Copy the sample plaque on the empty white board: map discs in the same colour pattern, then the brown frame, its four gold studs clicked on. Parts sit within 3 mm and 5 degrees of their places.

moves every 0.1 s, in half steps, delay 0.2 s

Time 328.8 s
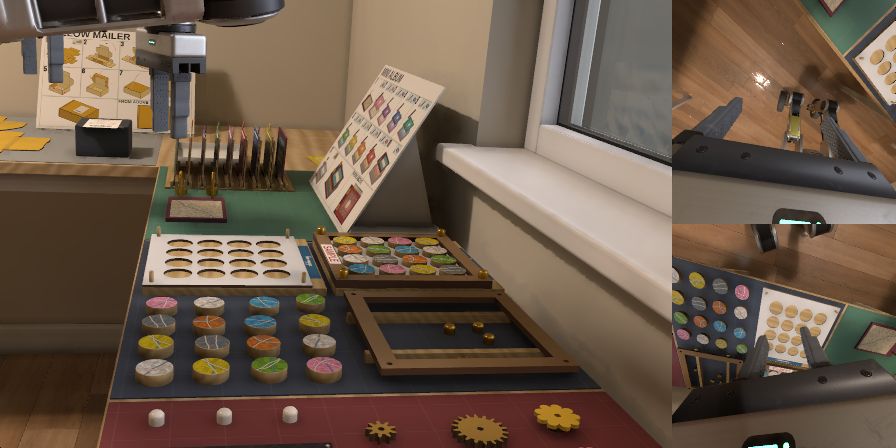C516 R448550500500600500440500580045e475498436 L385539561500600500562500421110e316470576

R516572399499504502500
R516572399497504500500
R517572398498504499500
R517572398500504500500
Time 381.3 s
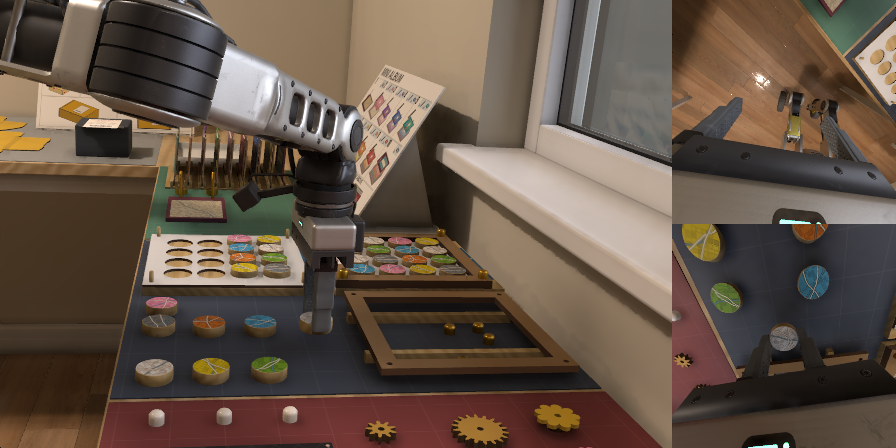C516 R499590456500600500480500598036e468515393 L385539561500600500562500421110e316470576

R446500597499586502500
R446500597500588500500
R445500596501588498500e518506579
R445500596500588500500
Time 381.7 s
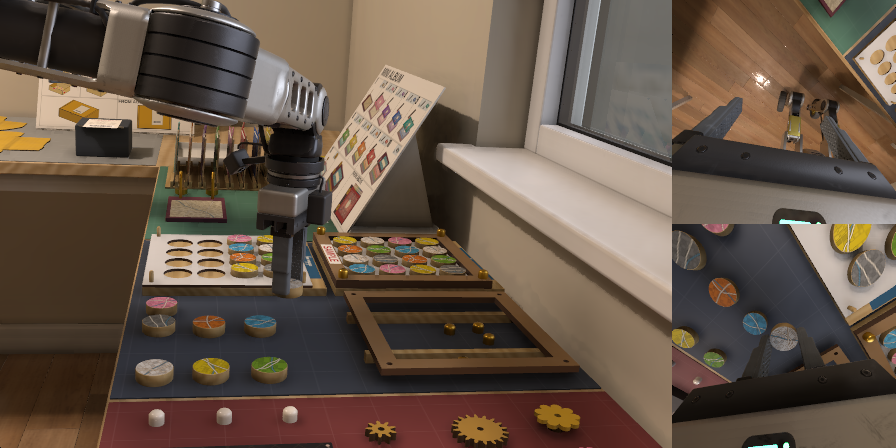C516 R489588475500600499537501593036e473517405 L385539561500600500562500421110e316470576

R446500597500588500500
R445500596500590500500
R445500596501590498500
R445500596501588498500
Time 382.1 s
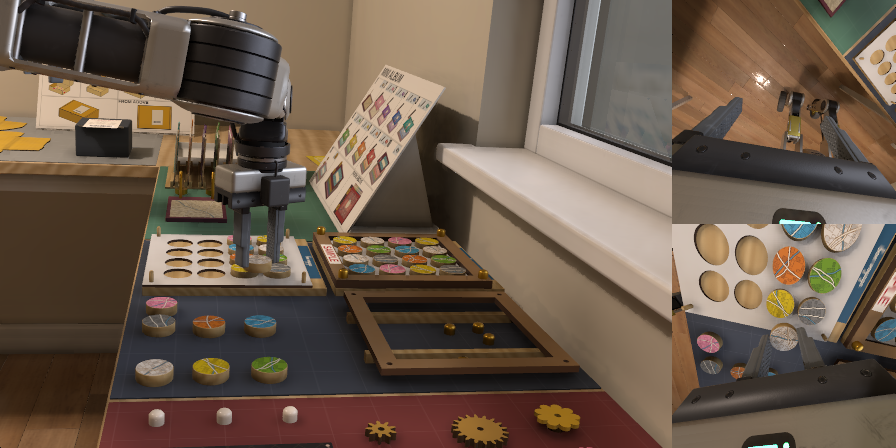C516 R477588496500600499585501552036e476519423 L385539561500600500562500421110e316470576

R446500597501588498500
R446500597502586501500
R450500590502580501500
R455500576501572498500
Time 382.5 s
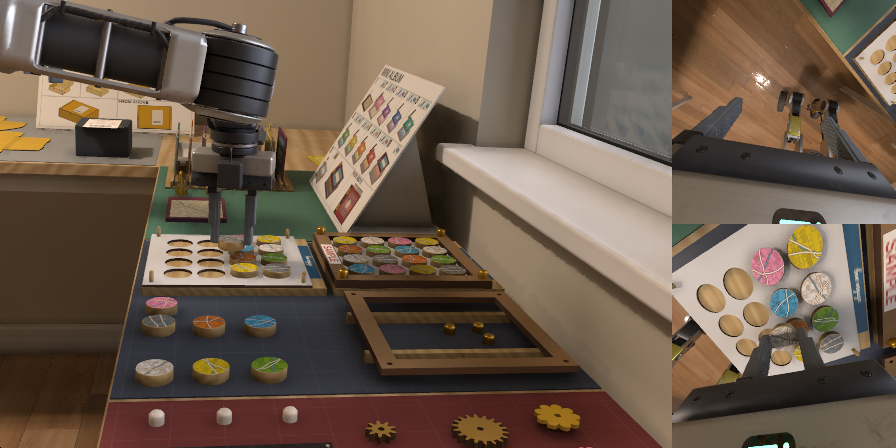C516 R466588517500600499599500490036e474522444 L385539561500600500562500421110e316470576

R467504557501554498500
R479508537500534500500
R491512518500518500500
R497512508
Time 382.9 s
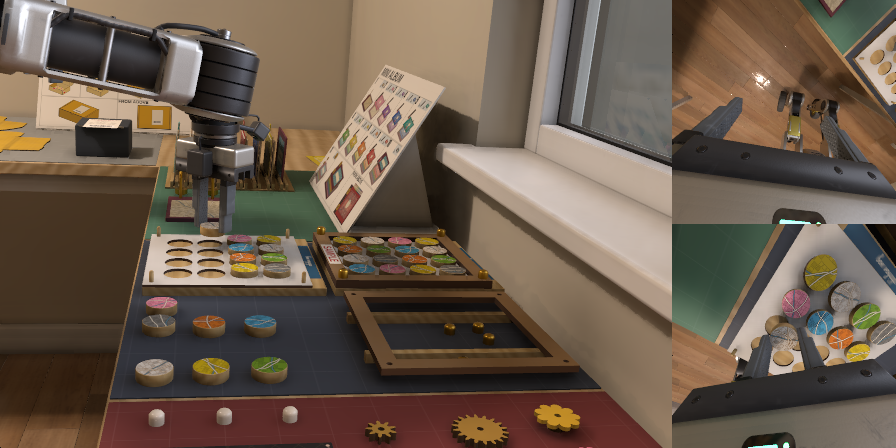C516 R458588532500600500585500447036e468525460 L385539561500600500562500421110e316470576

R499508502
hold
hold
R500510497500502500500
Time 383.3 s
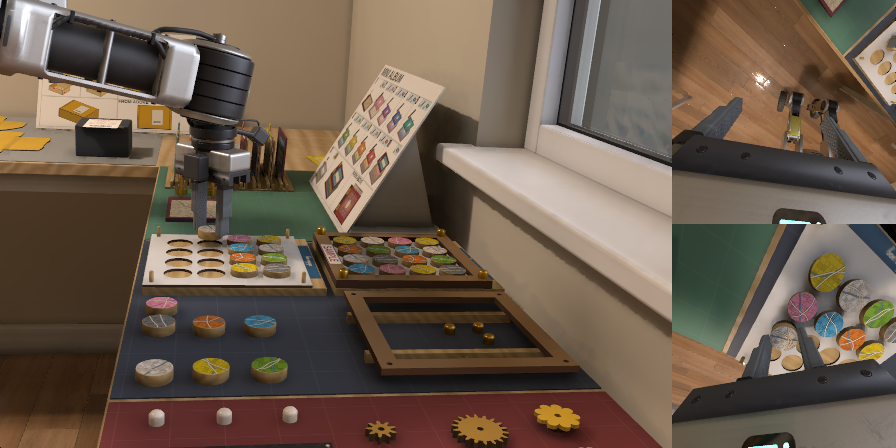C516 R457590534500600500582500442036e466526463 L385539561500600500562500421110e316470576

R500518497
R501518498
R500512500
R500508500
R500504500500500500510
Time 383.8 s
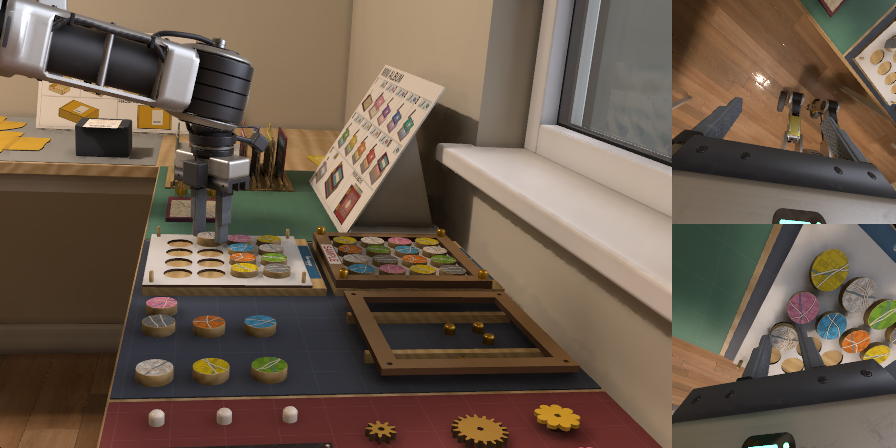C516 R457593533500600500581500442036e466527463 L385539561500600500562500421110e316470576

R500502500500500500509
hold
hold
R500498500
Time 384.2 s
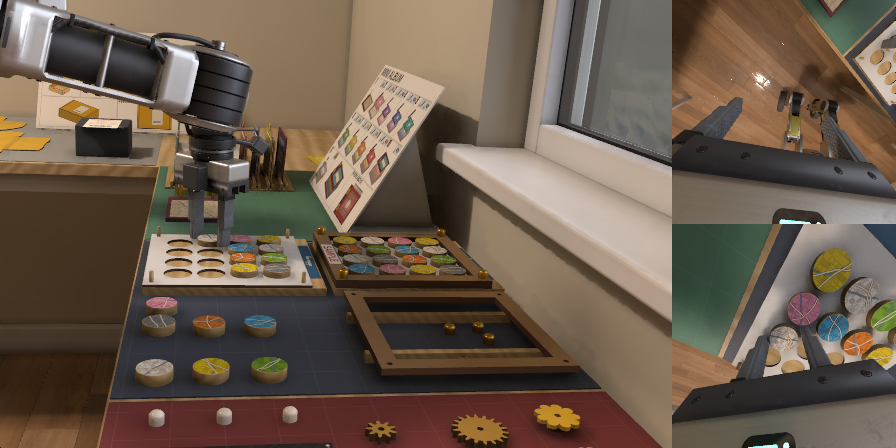C516 R457594533500600500581500442045e466528463 L385539561500600500562500421110e316470576

R501482498
R503466492
R511470468500504500500
R520488440500508500500
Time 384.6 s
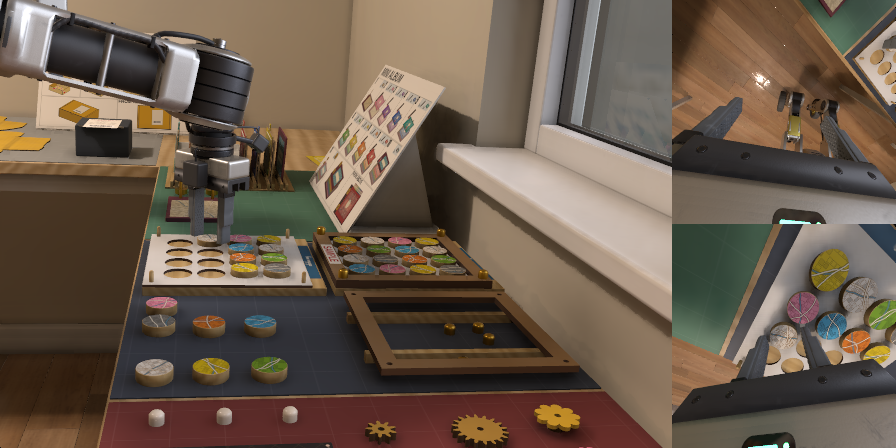C516 R457592533500600500581500442045e466527462 L385539561500600500562500421110e316470576

R530498410500512500500
R536502389500514500500
R539502382500516500500e529488382
R539500382499516502500
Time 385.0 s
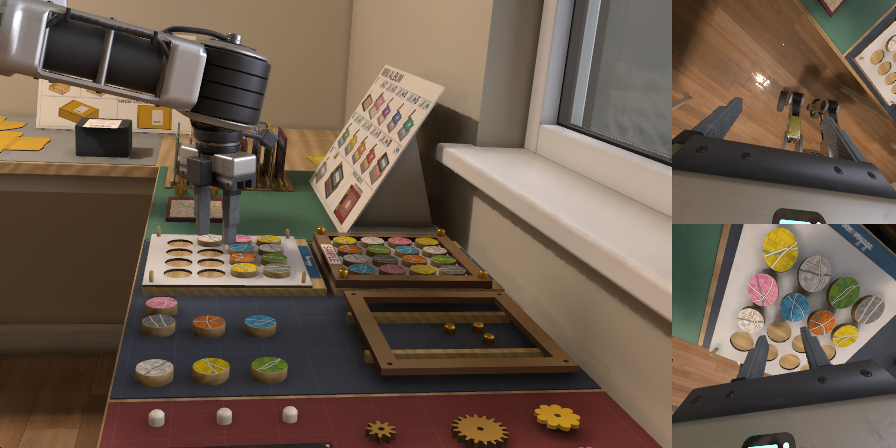C516 R462589518500600500577500437045e472525451 L385539561500600500562500421110e316470576

R541500383499516502500
R539502382499516502500
R539500382500516500500
R539500382500516500500
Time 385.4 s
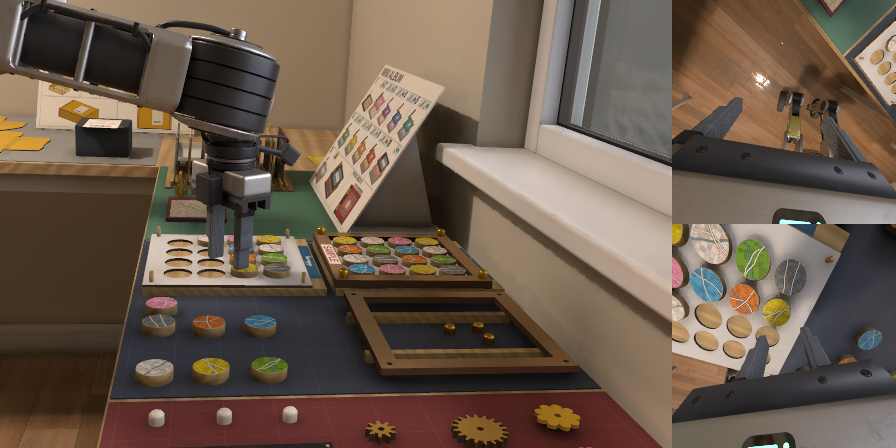C516 R470589493500600500569500428045e476523425 L385539561500600500562500421110e316469576

R539500382499516502500
R540500385499516502500
R540500385497516500500
R538502383498514499500
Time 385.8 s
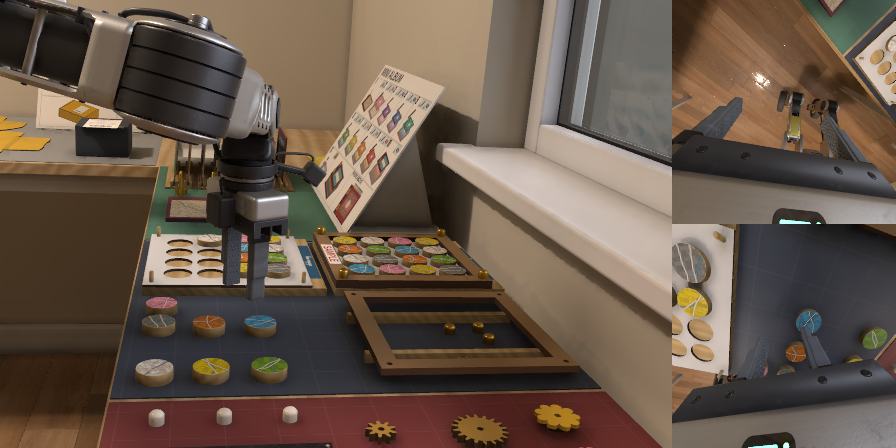C516 R478589468500600501560501420045e470520400 L385539561500600500562500421110e316469576

R535502391500514500500
R531504406500512500500
R525512431498510499500
R517522455498506499500
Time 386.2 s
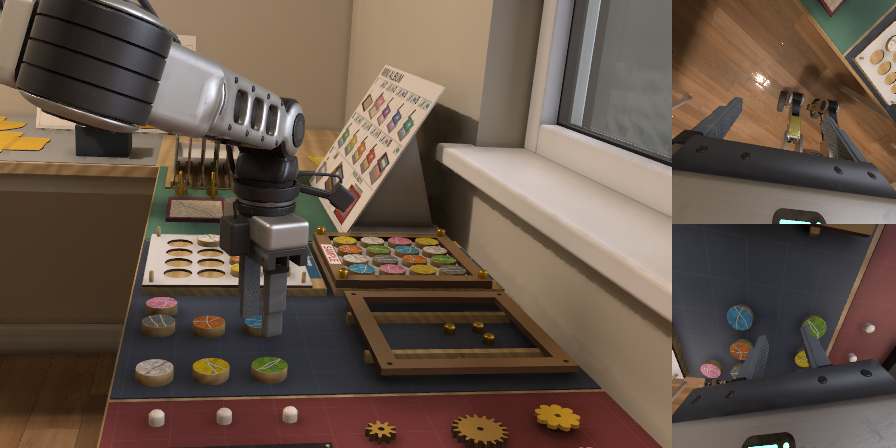C516 R485589444500600501551501414045e460515381 L385539561500600500562500421110e316469576

R507522478
R503516490500502500500
R501508498
R500504500
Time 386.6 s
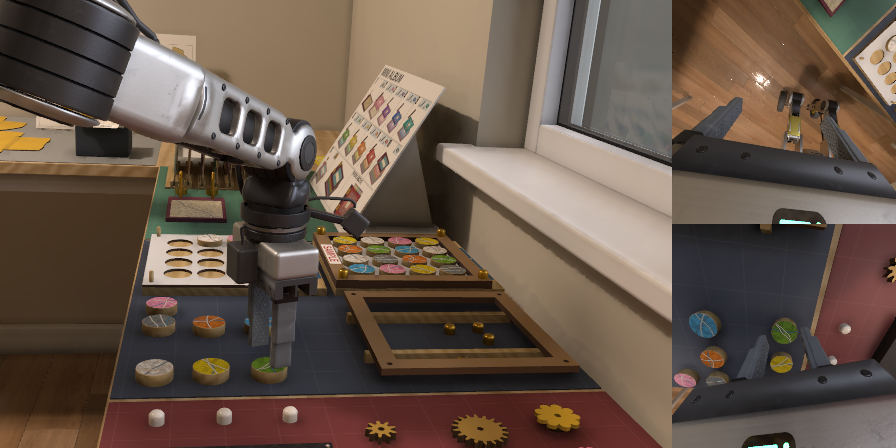C516 R488593435500600500548500412045e455513376 L385539561500600500562500421110e316469576

hold
hold
R499510502
R500520503
R502518501
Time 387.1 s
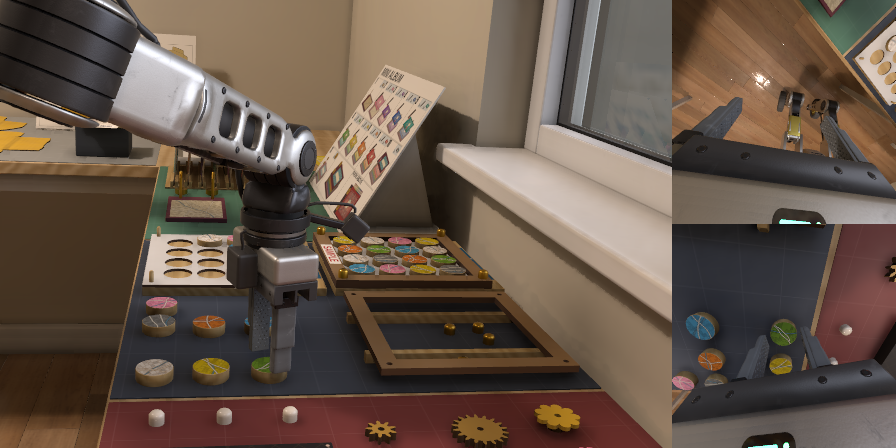C516 R488594435500600500547500412045e455513376 L385539561500600500562500421110e316469576

R501508498499500502460
R498502499499500502460
R500502500500500500490
R500502500500500500490
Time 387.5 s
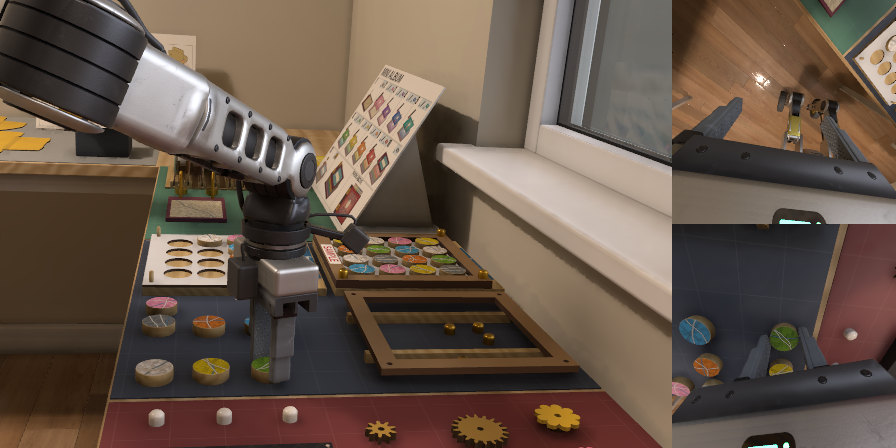C516 R488597435500600500547500412040e456514377 L385539561500600500562500421110e316469576

R500498500500500500490
R499482502500498500500
R498462509500494500500
R490454533500478500500
R479460562500458500500
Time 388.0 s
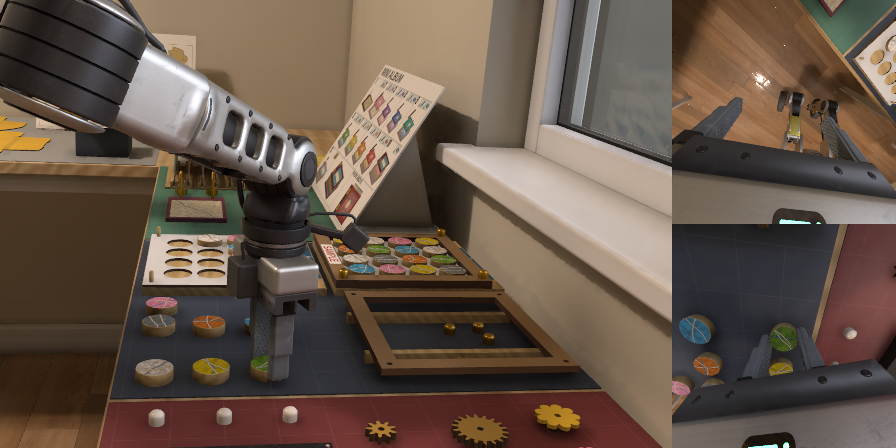C516 R488596435500600500548500412036e456514376 L385539561500600500562500421110e316469576

R468478591500440500500e543510553
R461492611500426500500
R460498620500420500500
R457500620502420501500
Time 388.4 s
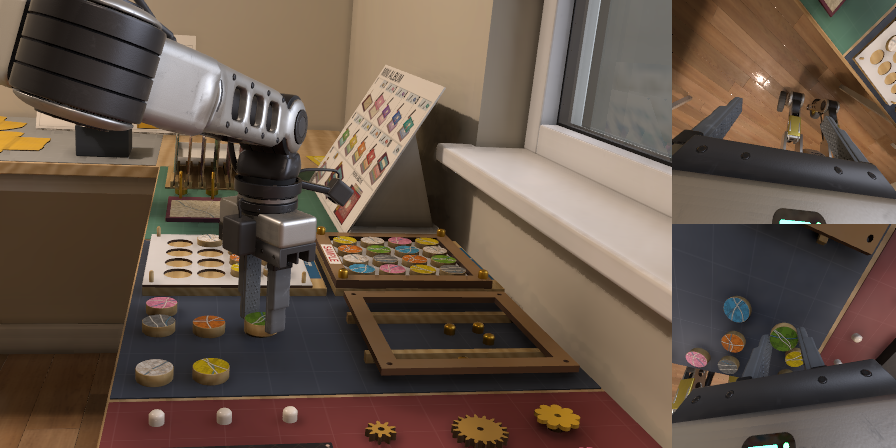C516 R484588447500600500570500429036e460515382 L385539561500600500562500421110e316469576

R457500620502420501500
R458500619500420500500
R457500620501420498500e526510618
R457500620503420500500e516506618
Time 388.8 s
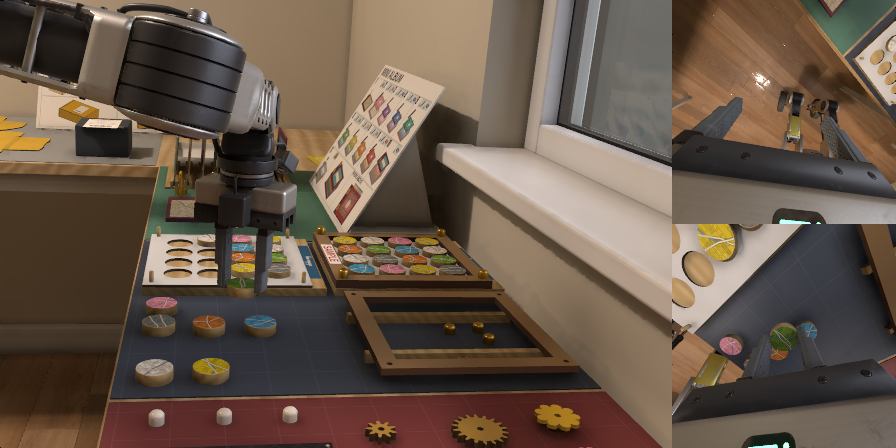C516 R475588473500600500598500481036e472519402 L385539561500600500562500421110e316469576

R458500619502420501500e506506622
R459500617500420500500e494506624
R461500611500426500500
R465500596503434500500
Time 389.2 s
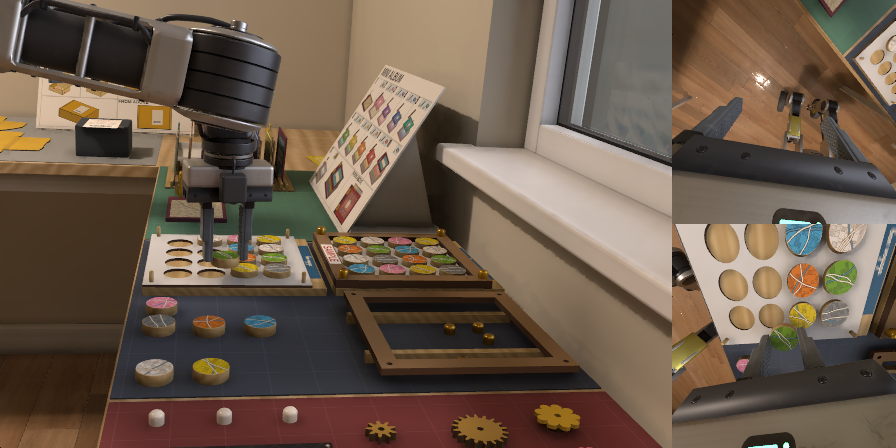C516 R467588499500600500592500539036e476521428 L385539561500600500562500421110e316470576

R474504571503452500500
R483508545502468501500
R493512522500484500500
R498514509
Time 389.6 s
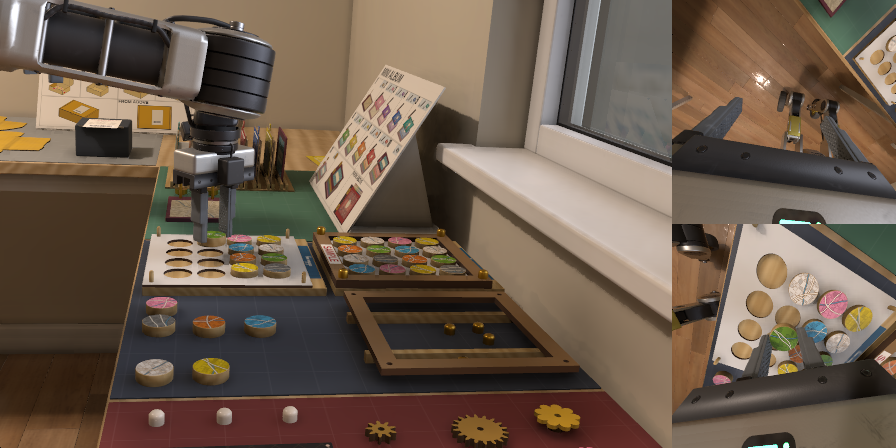C516 R460588519500600500564500577036e473522449 L385539561500600500562500421110e316470576

hold
hold
hold
R501510498
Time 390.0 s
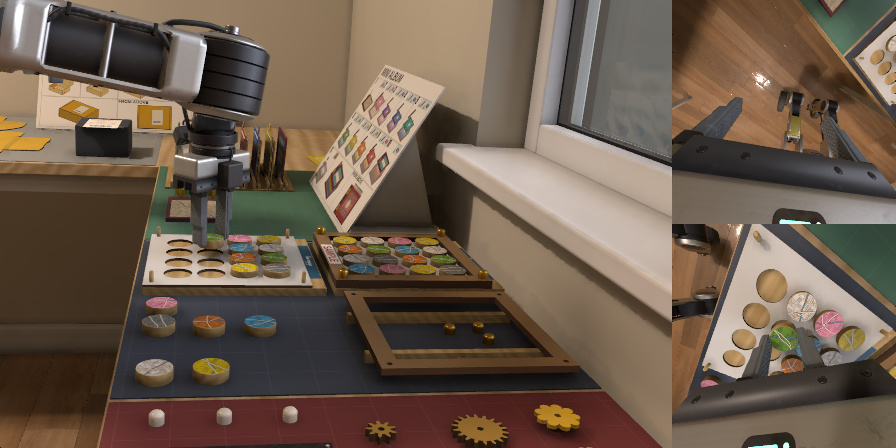C516 R459590522500600500558500581036e471523453 L385539561500600500562500421110e316470576

R501518498
R501518498
R500512500
R500508500
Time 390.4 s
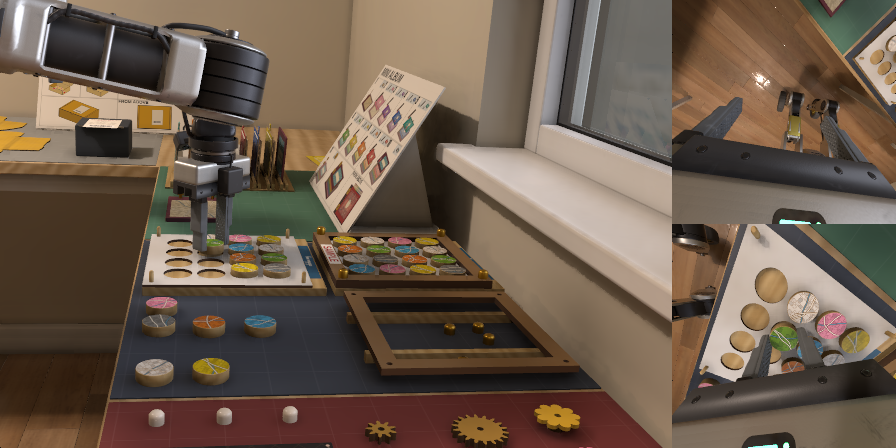C516 R459593522500600500558500581036e471524452 L385539561500600500562500421110e316470576

R500506500500500500510
R500502500500500500509
hold
hold
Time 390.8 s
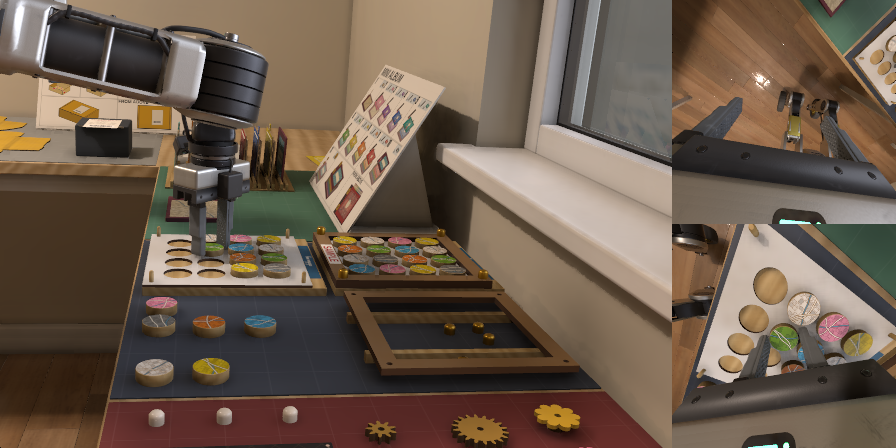C516 R459594522500600500558500581041e471525453 L385539561500600500562500421110e316470576

R500496500
R500480497
R499466492
R498472466500498500500
R497488438500496500500
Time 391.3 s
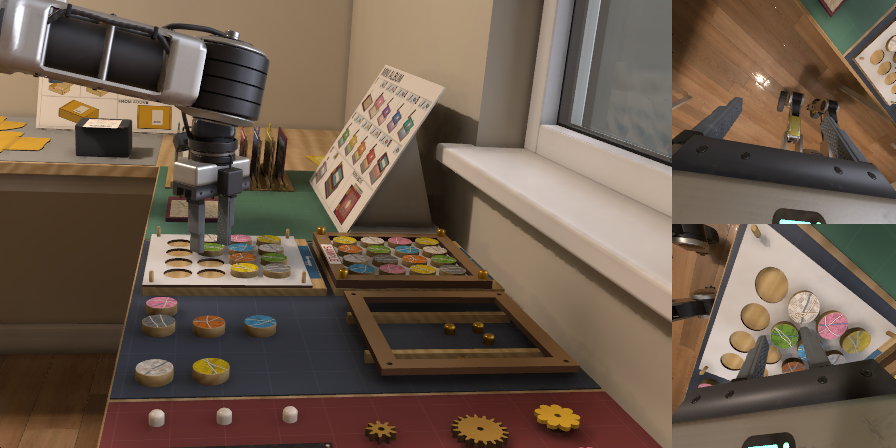C516 R459592522500600500558500581045e471524452 L385539561500600500562500421110e316470576

R496498406500494500500
R494500385500492500500
R491502376499492502500
R491502373499492502500
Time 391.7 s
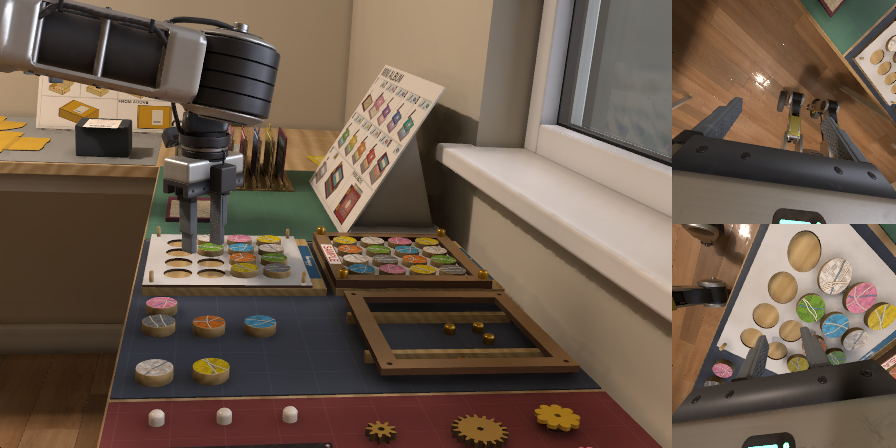C516 R458589507501600500555499583045e475522440 L385539561500600500562500421110e316470576

R492502374499492502500
R493500377499492502500
R491502386499492502500
R492504398498494499500
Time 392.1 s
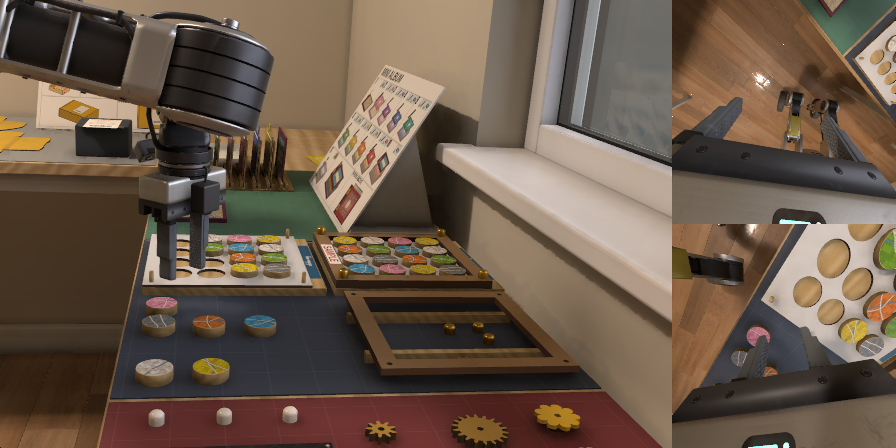C516 R456589480500600501550499586045e475520415 L385539561500600500562500421110e316470576

R494514425498496499500
R498522453
R498522476499498502500
R500516490
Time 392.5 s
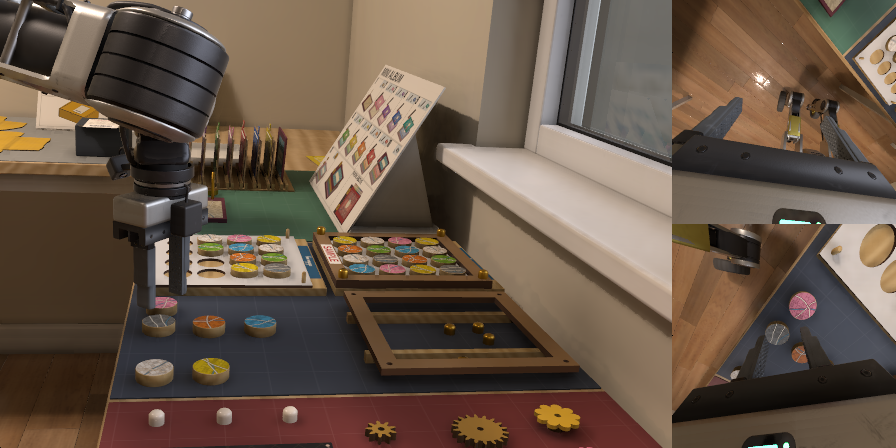C516 R454591461500600501547499588045e468518393 L385539561500600500562500421110e316470576

hold
R500504500
hold
hold
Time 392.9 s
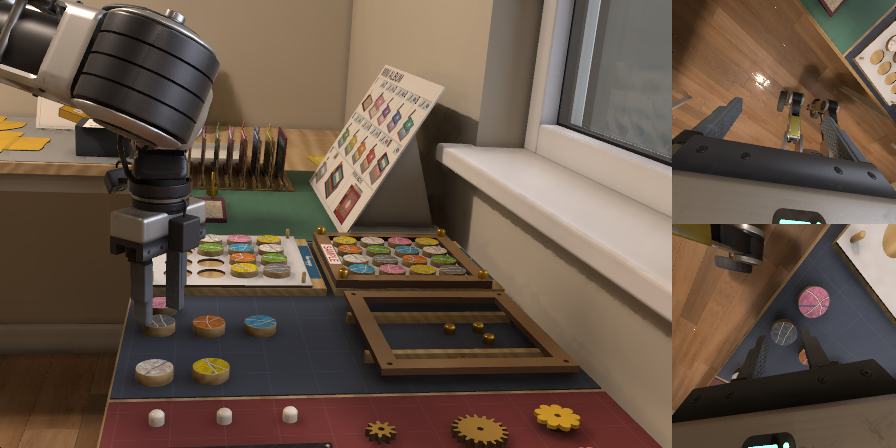C516 R454594459500600500546500589045e466518391 L385539561500600500562500421110e316470576

R500510500
R500520500
R500518500
R502508501500500500460
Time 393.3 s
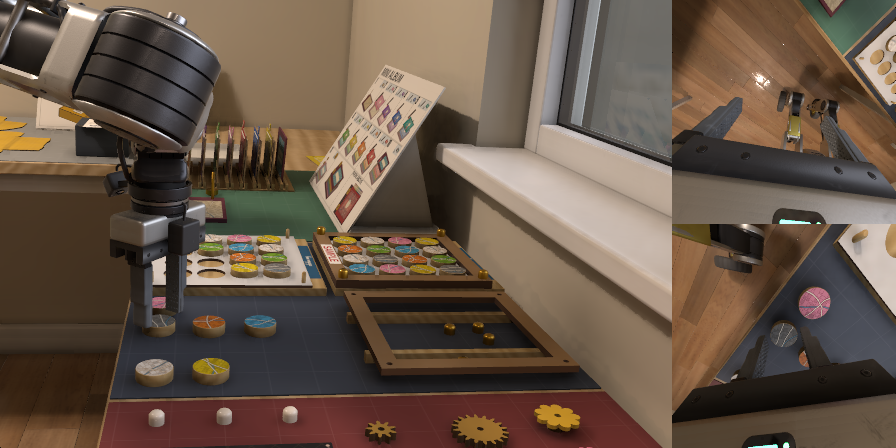C516 R454595459500600500546500589045e466519391 L385539561500600500562500421110e316470576

R502502501500500500460
R502502501500500500490
R500502500500500500490
R500498500500500500490
R499482502500502500500
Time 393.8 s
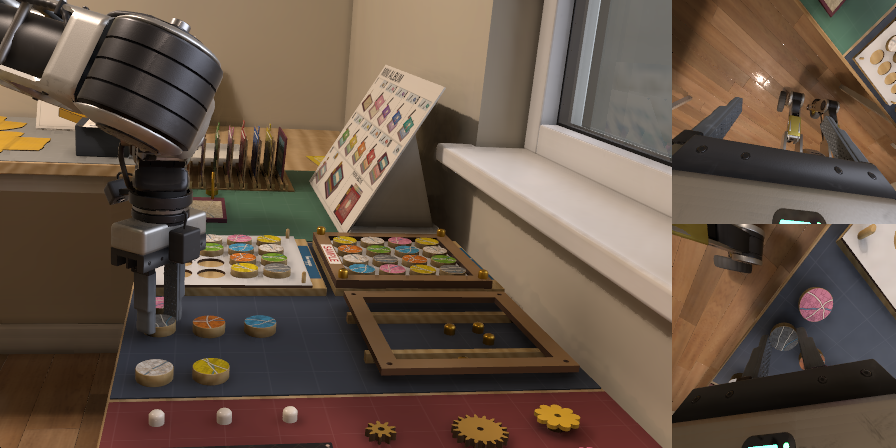C516 R454597459500600500546500589036e466520392 L385539561500600500562500421110e316470576

R500464507500506500500e503484502
R504456528500526500500e513484522
R506460552500548500500
R509476577500572500500
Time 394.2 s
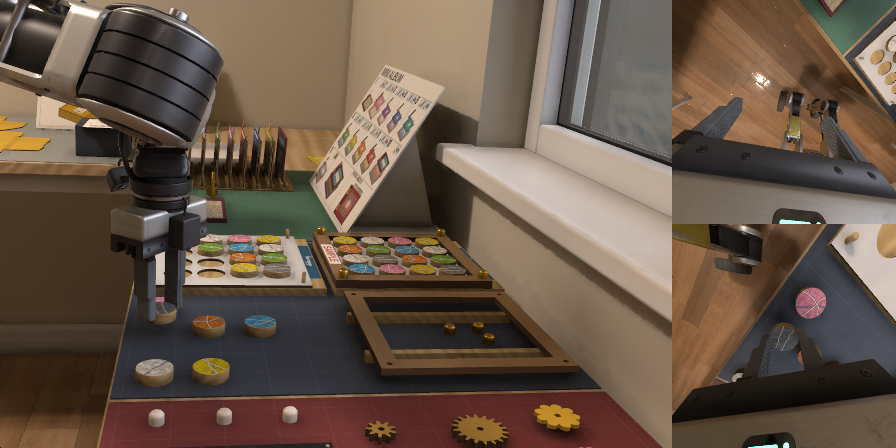C516 R454593460500600500548500588036e467518391 L385539561500600500562500421110e316470576

R512492594500588500500
R513500602500596500500
R512500604500598500500e518516602
R512500604501598498500e510514603
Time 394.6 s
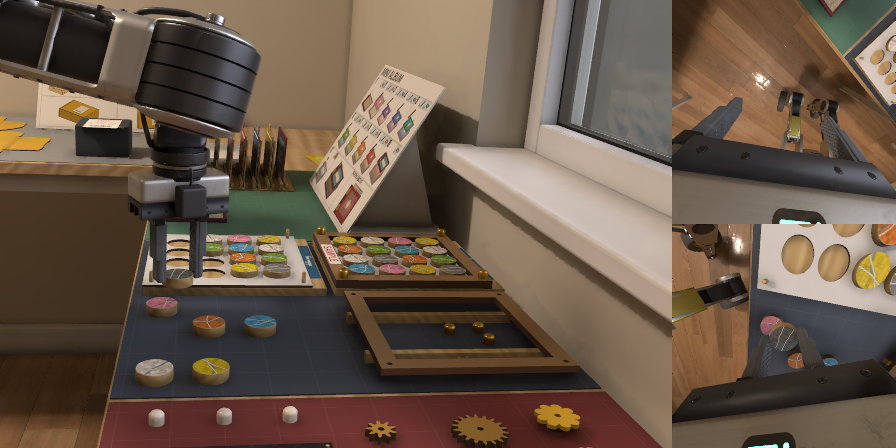C516 R456588477500600500588500547036e473519406 L385539561500600500562500421110e316469576

R513498602501596498500e502516597
R510500593501588498500e497512588
R509502582501578498500
R507504560501558498500
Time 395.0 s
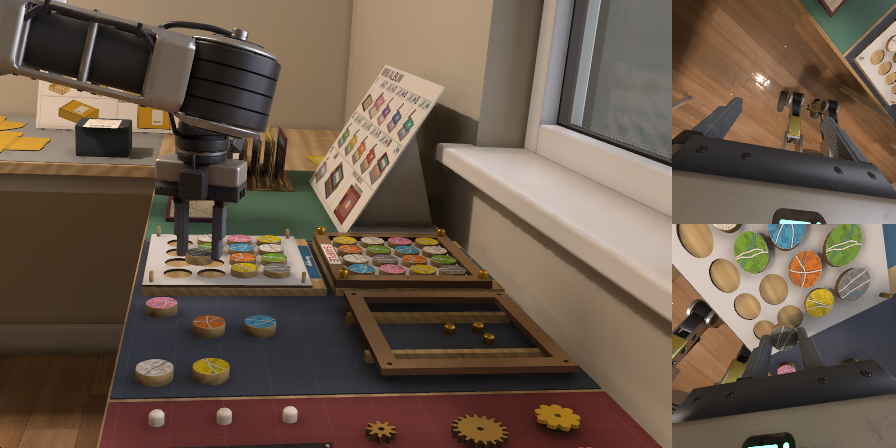C516 R459588499500600500598500479036e476523427 L385539561500600500562500421110e316470576

R505508539500538500500
R503512520500520500500
R501512508
R502508501501502498500
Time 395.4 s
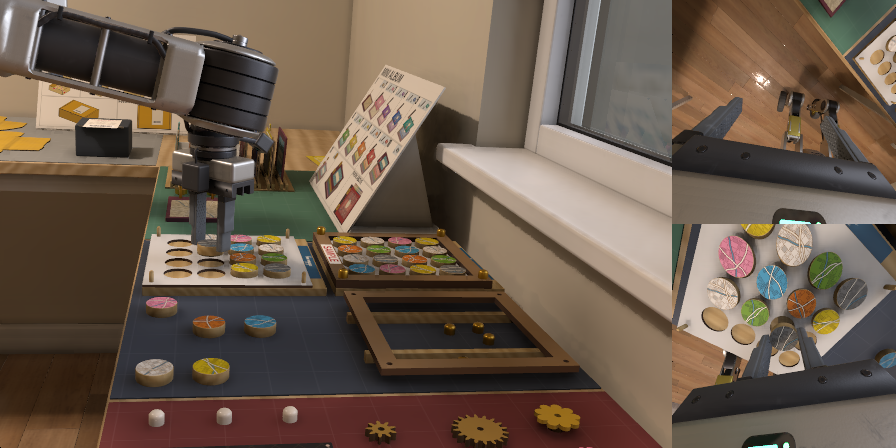C516 R461589511500600499583500444036e474525440 L385539561500600500562500421110e316470576

hold
hold
hold
R498510499
R498518499
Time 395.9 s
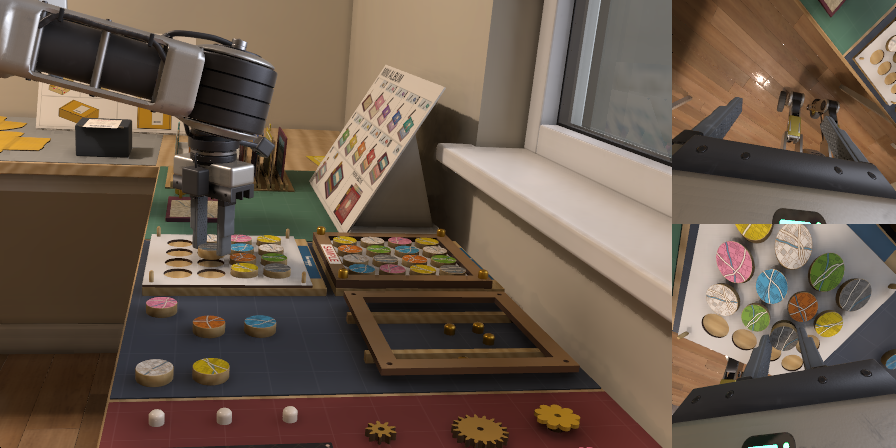C516 R461590511500600500582500442036e474526441 L385539561500600500562500421110e316470576

R498518499
R501512498
R500508500
R500504500499500502510
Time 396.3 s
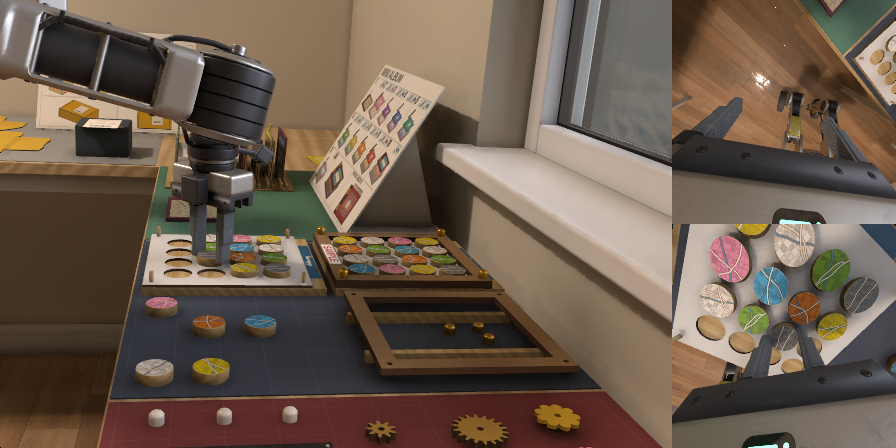C516 R461593511500600500582500442036e474527441 L385539561500600500562500421110e316470576

R500502500499500502509
hold
hold
R500496500
